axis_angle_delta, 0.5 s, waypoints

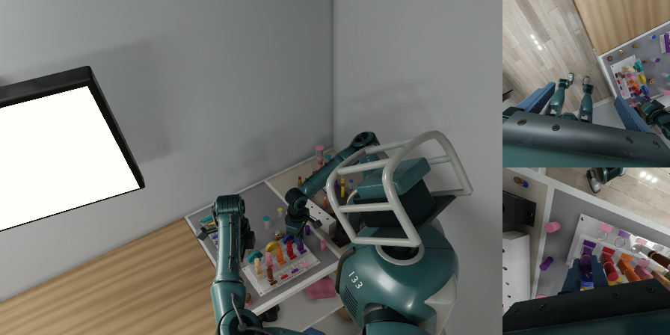R 306 -380 97, 0 -1 -100, 30 95 -1, 18. L 415 -38 385, 0 0 -100, 0 -100 0, 110. Base. Camera 156 614 1253, 22 -75 -62, -98 -18 -13

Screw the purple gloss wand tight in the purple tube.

right position: -0.1 0.0 0.0; rotation: 0.00 0.01 -1.00 66.6; gripper: 1.5
left position: 0.0 0.0 0.0
